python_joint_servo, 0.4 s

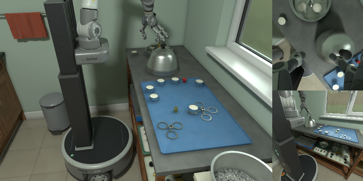R joints -48 12 -27 122 6 45 36, 484 207 1027, 12 14 -98, 78 -62 0, 73, tips 0 -49 176, 30 124 157, 0 47 178, -30 124 157. Torso joints 782. Base. Camera 178 -1257 1508, 11 84 -54, 99 -14 -2
arm.servo_j([-0.839, 0.214, -0.476, 2.134, 0.099, 0.783, 0.622])
arm.gripper.move(0.073)
arm.move_thumb(0.000, -0.049, 0.176)
arm.move_index(0.030, 0.124, 0.157)
arm.move_middle(0.000, 0.047, 0.178)
arm.move_ring(-0.030, 0.124, 0.157)
torso.move(0.782)
base.move(0.000, 0.000, 0.000)

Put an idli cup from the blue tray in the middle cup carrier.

arm.servo_j([-0.681, 0.142, -0.521, 2.288, 0.140, 0.720, 0.397])
arm.gripper.move(0.074)
arm.move_thumb(0.000, -0.050, 0.176)
arm.move_index(0.030, 0.123, 0.158)
